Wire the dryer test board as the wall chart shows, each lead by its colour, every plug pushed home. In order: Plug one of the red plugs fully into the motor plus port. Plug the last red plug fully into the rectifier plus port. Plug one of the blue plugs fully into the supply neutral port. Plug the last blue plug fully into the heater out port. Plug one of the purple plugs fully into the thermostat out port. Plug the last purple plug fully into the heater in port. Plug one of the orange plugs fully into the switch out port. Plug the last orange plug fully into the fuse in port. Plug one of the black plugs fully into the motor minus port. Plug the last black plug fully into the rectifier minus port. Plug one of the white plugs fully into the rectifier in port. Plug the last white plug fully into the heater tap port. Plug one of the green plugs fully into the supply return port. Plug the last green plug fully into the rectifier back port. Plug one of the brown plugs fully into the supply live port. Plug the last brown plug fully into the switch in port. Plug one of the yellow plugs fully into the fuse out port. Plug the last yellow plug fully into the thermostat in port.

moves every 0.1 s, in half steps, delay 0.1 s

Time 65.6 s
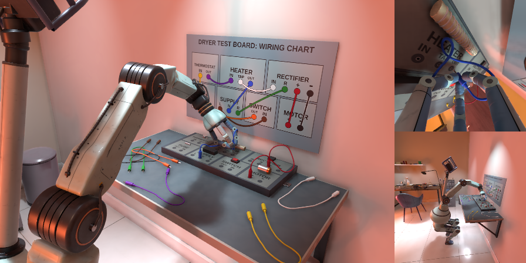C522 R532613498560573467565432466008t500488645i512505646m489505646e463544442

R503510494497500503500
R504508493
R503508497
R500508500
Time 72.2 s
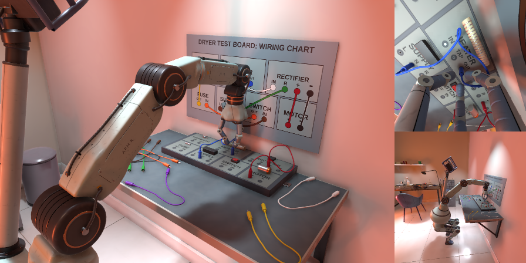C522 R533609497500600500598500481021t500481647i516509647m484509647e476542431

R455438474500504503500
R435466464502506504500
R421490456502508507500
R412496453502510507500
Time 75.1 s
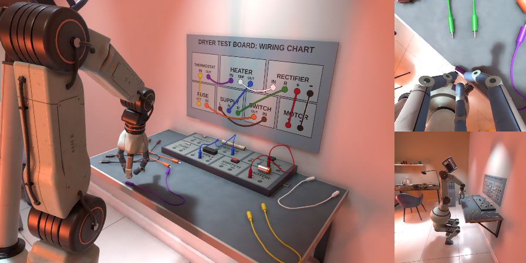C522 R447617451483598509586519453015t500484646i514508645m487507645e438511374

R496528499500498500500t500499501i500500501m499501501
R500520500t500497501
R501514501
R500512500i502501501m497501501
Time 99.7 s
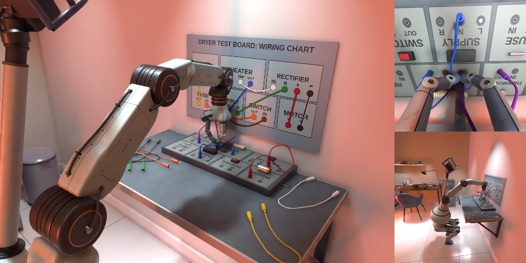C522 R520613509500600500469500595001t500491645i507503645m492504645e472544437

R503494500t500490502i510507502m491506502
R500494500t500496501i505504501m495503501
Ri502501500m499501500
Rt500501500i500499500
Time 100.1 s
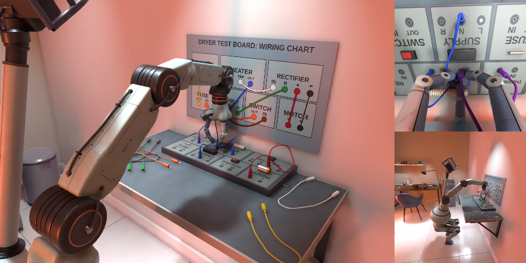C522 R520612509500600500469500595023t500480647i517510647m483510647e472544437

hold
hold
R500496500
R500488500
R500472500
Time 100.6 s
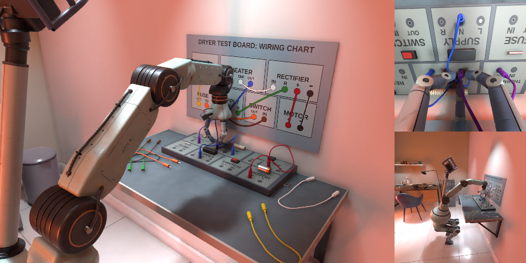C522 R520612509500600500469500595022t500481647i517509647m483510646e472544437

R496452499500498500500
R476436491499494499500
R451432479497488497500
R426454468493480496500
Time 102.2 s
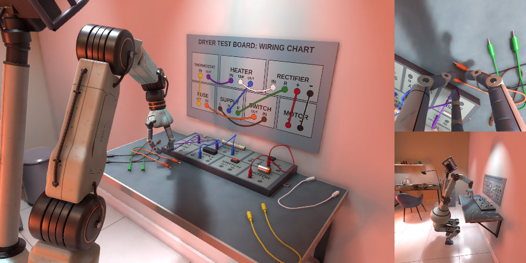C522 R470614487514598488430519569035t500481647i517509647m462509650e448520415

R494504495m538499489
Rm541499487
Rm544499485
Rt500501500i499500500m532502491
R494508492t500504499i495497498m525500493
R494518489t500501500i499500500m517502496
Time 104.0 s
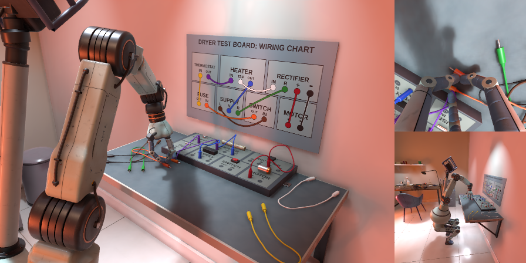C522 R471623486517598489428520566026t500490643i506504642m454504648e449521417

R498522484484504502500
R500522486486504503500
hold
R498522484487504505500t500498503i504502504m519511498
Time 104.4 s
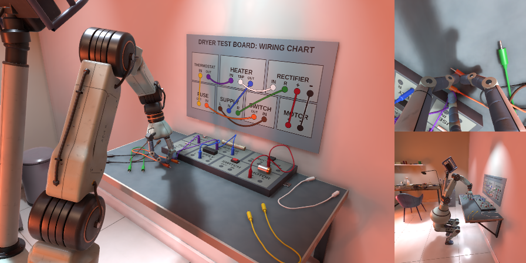C522 R471624486521597486429525566026t500490643i506504642m454504648e449522419

R498522484486504503500
R500520486484504502500t500499503i502501504m517512499
R501520490482504499500t500503501i502501504m511515500
R501522493482504496500t500504500i502501503m509515500
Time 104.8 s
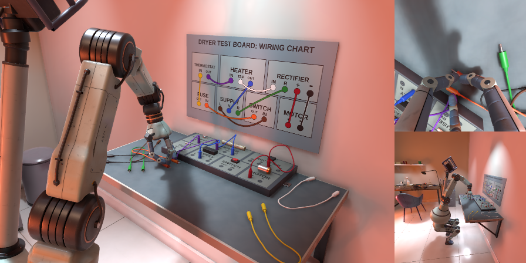C522 R471624485524596483430529565030t500488647i505503643m449510647e448522419

R500522494484504499500t500505500i501501503m508515500
Rt500506499i502501503m508515501
Rt500506500i502500504
Rt500507499i502500504
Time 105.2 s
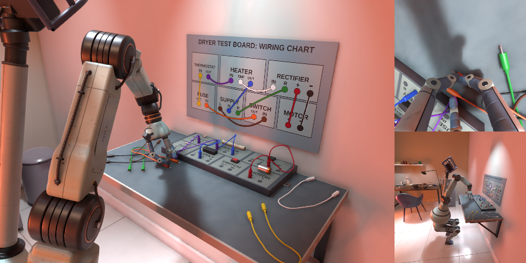C522 R471624484527594478432534565029t500491648i502502643m445513645e448524422

Rt500508498i502499503m509513502
Rt500509498i501499503
R503520497t500499498i513505503m527499503
R504518498t500489497i521509502m547488499
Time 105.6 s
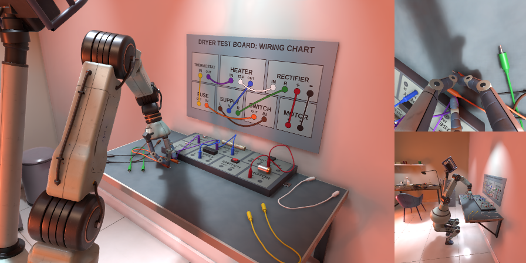C522 R471624484526594478432534565029t500492650i500503645m445515645e448524422

R507512501495500506500i524510501m554487496
R513504504496500510500i522510502m558489492
R520498505496502513500i515508502m557493487
R524494509497504511500i504503501m552496484
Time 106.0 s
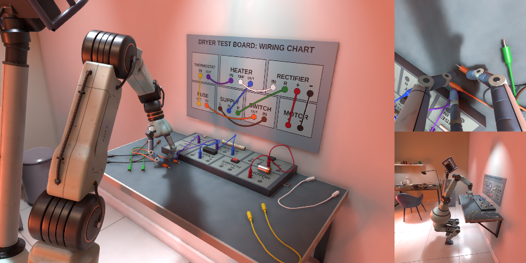C522 R473622486525595481431532565037t500482647i520510645m461505650e449523422

R527492515500504511500i494498501m547500482
R530492518502502513500i491496500m542501480
R532492519503502511500i492496500m535501480
R532492522505502510500m526499482
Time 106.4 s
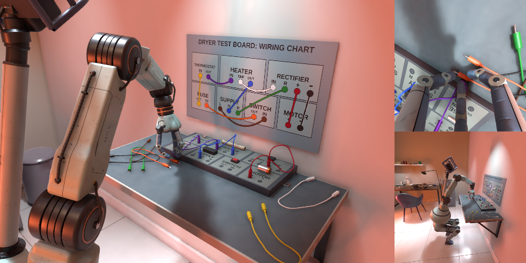C522 R479619492518597484429524566019t500481646i520511647m495509646e451525423

R530492523505502510500m517498487
R532492525506502508500m509499492
R530494523506500508500i497500499m500499498
R523496519506500505500i495500499m493501503
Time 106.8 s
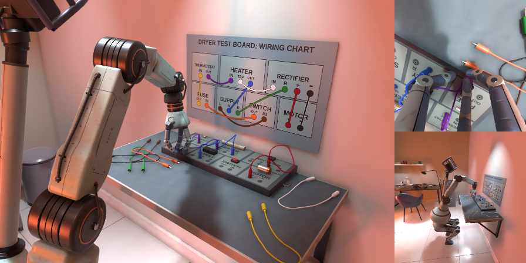C522 R485617497512599488428517567021t500481646i520510648m512509633e454527425

R514498511i496500499m481501510
R507498504m477501512
Ri498499499m480501510
R501500501m487501505
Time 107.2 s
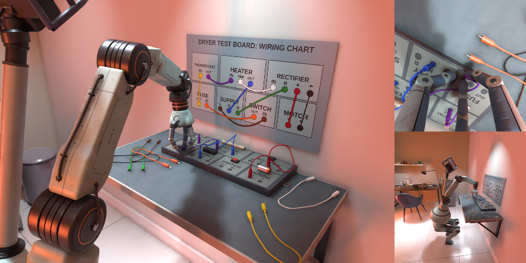C522 R488617499510599490428514568017t500481646i517510647m493509643e455528427

hold
Rm497500501
hold
hold
R500496500
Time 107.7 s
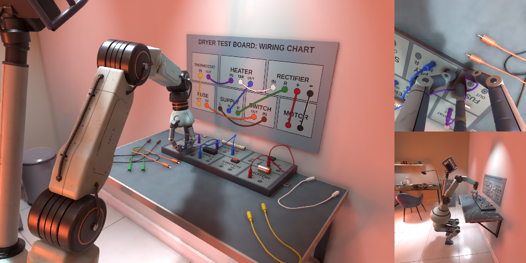C522 R488617499510599490428514568022t500481646i516509647m484509647e455528427

R500488500
R500474500
R499458499
R487436493
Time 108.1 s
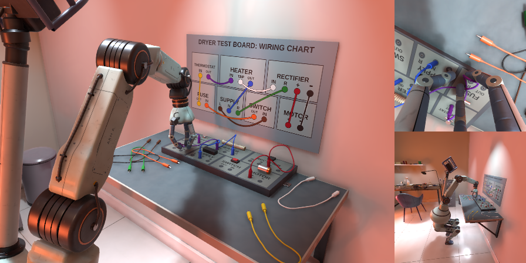C522 R488613499510599490428514568022t500481646i516509647m484509647e455528426

R471428484499498499500
R445452465497498497500
R421492450497498497500
R425530451496498499500
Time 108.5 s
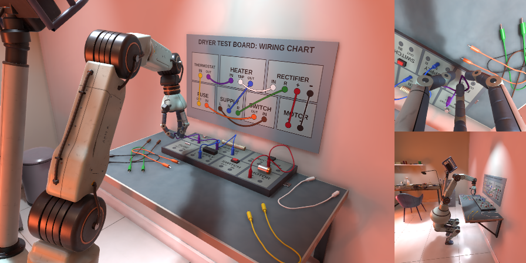C522 R479601493512599489427516567021t500481646i516509646m484509647e451523419

R445554462496498499500
R470560477
R490548490499500499500
R500532497
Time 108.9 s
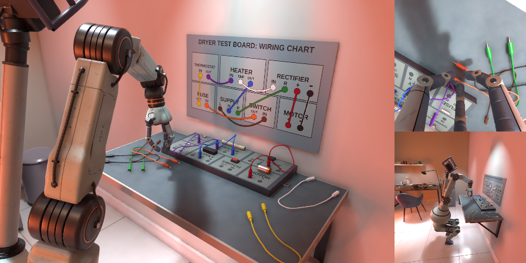C522 R469612486514598488427519565021t500481646i516509646m484509647e448520414

R500518500
hold
hold
hold
R503506497t500502499i497498499m503498499
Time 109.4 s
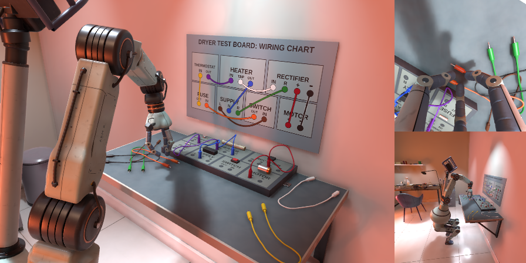C522 R469615486514598487427519565021t500481646i516509646m484509647e448520415

R506514497500498500500t500505498i493496497m508496497
R506524497t500502500i498499499m503499499
R507530496500496500500t500504499i496497498m505497498
R507530496t500499501i501500501m499500501
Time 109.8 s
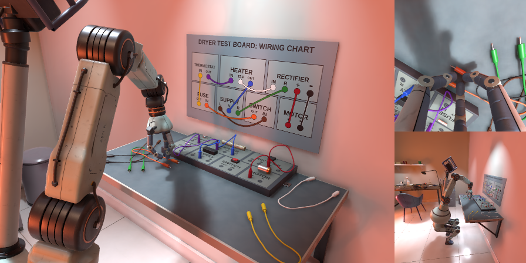C522 R470619485514598487426519565013t500484646i512507645m489507645e449521416

R504524498i503502502m497502502
R501518499t500498501i503502502
R500514500m497502501
R500512500
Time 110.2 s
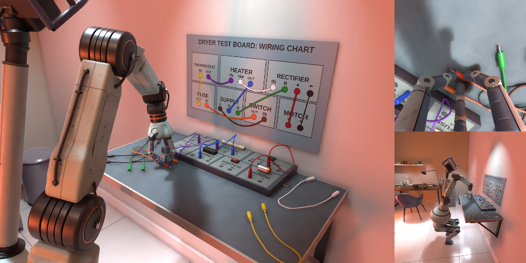C522 R471624485514598487425519564016t500484646i514508646m486508647e449521417

R500508500
R501508499499500499500
R503508497497500497500t500499501
R503506497497500497500
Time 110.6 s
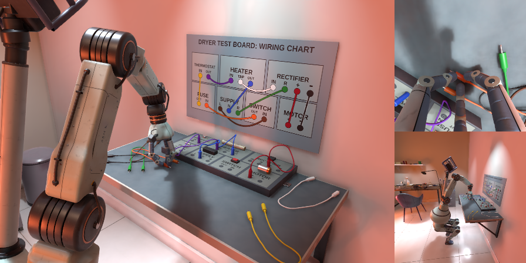C522 R471625485515598487426520564016t500485645i514508646m485509647e449522418

R503506497496500496500t500497502
R501506499496500496500
R501506499497500497500t500497502
R501506499499500499500t500497502
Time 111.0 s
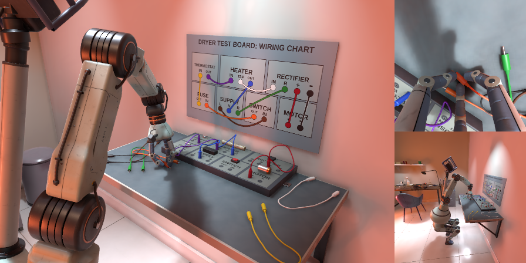C522 R472625484518597484426524563017t500484646i514508646m485509647e449522419

R500506500499500499500t500498501i496498500m504497500
R500506500496500496500
R501506499494500495500t500499500m504497500
R501506499491500492500i500501500m505497500
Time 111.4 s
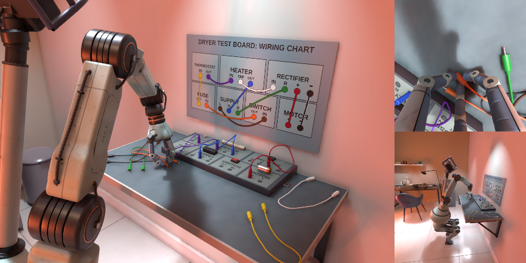C522 R472625484521596482427528562014t500484646i513507647m488507647e449523420

R501508499491500489500t500502499i496498498m503498498
Rt500505498i492495496m507497496
Rt500507497i490494495m508496495
Rt500507497i490494495m510496495
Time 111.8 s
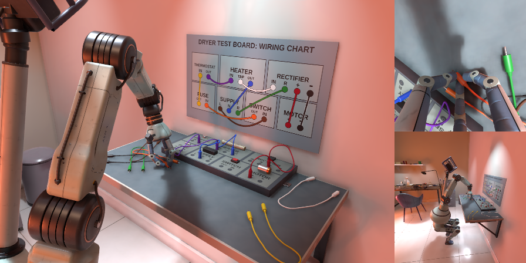C522 R472626484526594478429534561011t500485646i512506646m489505646e449524423

Rt500507497i489494494m511495494
R503504497
R503498497i489494495
R503490500
R503474500
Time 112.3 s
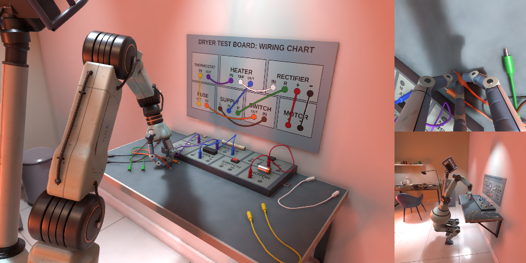C522 R472625484526594478429534561009t500486645i512506646m489505646e449524423

R504452498501502499500i489495494m511497494
R514424497511508497500
R523402497524516498500
R517392502535528503500t500504498
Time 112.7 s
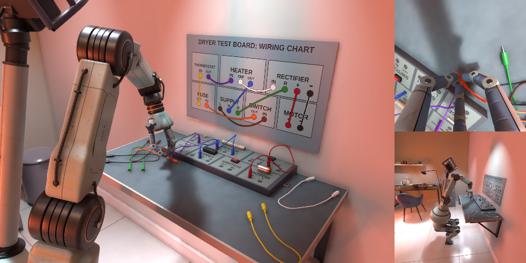C522 R474612484526595482432531566009t500487645i512505646m489504646e448521417

R505392513541540509500
R492398520543546516500m512497494
R482406525543550524500i488495494
R474412525540552530500m512498495
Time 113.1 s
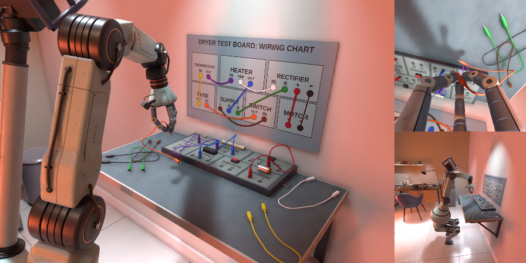C522 R474589487516599506455502589009t500487645i512505646m490505646e446515401

R470416526539552534500i488496494
R468418528538550539500
R467420529535548541500m512497494
R464422529531546546500t500504499
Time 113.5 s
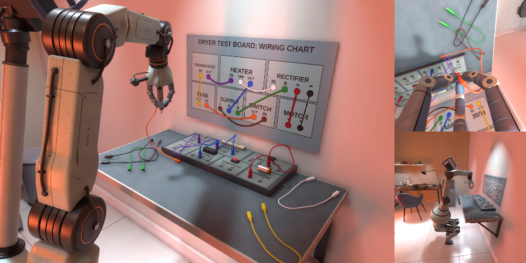C522 R467571494497595532496468595009t500487645i512506646m490505646e444513392

R463420531531544549500
R463420531528542552500
R460416534526540554500
R459414535521534556500
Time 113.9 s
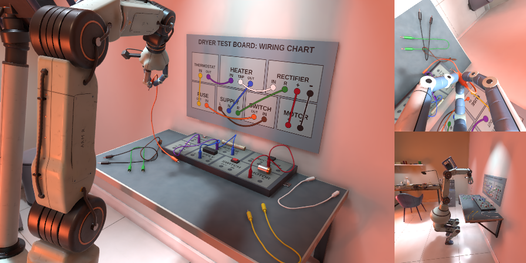C522 R459555500481583553536456582009t500487645i512506646m490505646e442512386

R457412537519530556500
R457408537514526555500t500503498m513498493
R461406529511522549500
R483412500507524542500
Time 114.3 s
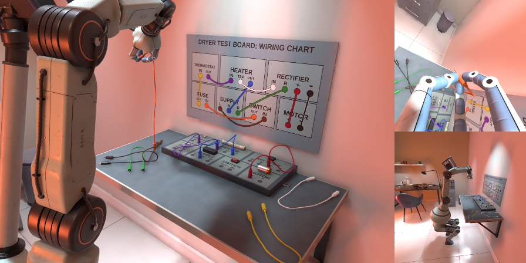C522 R448532509463560571573472562009t500487645i512506646m490505646e442512386

R510426466502530535500m512498494
R539456432492538529500t500503499
R557492414485544524500
R564514409482548525500
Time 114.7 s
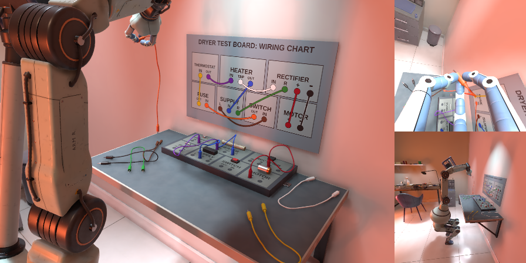C522 R451518503466552578589491545009t500487645i512506646m490505646e438511378

R562520408481552523500
R563524411479556522500
R563528411482556522500i487496494
R561530412484558520500
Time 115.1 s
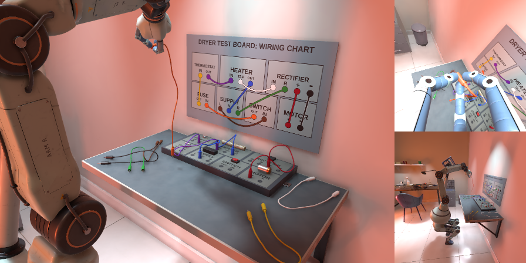C522 R467523481489559580599515503009t500487645i512506646m490505646e423512367

R560532413482560519500
R560536416482560519500i487496493m513498494
R560540416481560520500t500502499
R559546418479558522500
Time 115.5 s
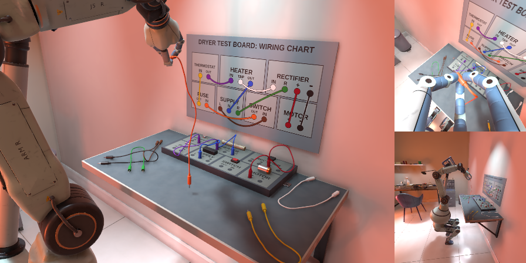C522 R480530462513567573586528458009t500487645i512506646m490505646e407514367

R557554422477556522500
R552566433470546523500m513499494
R544574448464534524500
R532576472460518522500
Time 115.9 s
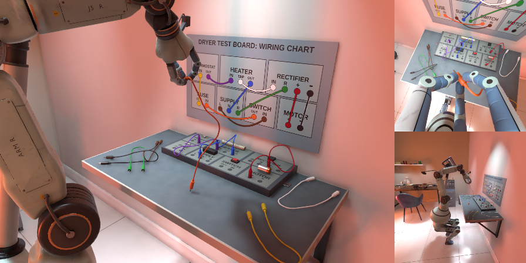C522 R492542446523582552559530425009t500487645i512506646m490506646e402515375

R520572494460506520500
R517568511461498515500
R518564525461494512500
R524568542458496510500
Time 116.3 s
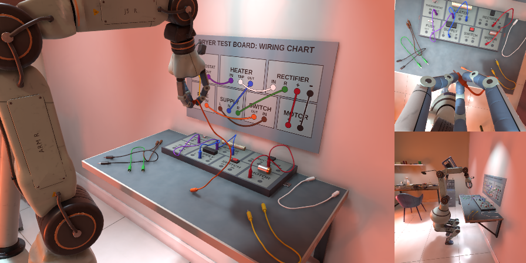C522 R496558445513596524553514416009t500487645i512506646m490506646e418512376

R528572557453498506500
R530578567452500499500
R532580571453504491500
R533580573456508486500
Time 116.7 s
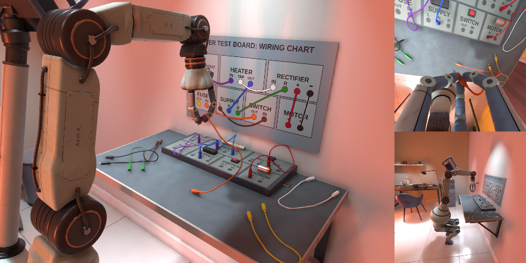C522 R502575457511599489553485417009t500487645i512506646m490506646e441512391

R537580571458510480500
R546578565465512476500
R554580559471514475500t500501500
R555586541471510478500
